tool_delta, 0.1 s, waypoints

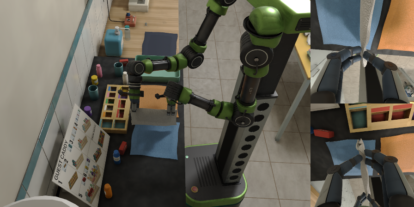R -80 1253 1092, 0 100 0, 5 0 100, 1, tips 0 -8 142, 12 11 145, -12 9 145. L 107 1254 1083, 0 100 0, 5 0 100, 0, tips 0 8 142, 12 -10 144, -12 -9 144. Base. Camera 1416, 2 74 67, 100 -2 0

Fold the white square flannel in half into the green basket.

R500501500500499498499t500521488i500479490m500481491 L500501500500500499499t500478487i500518491m500517491 B483410500
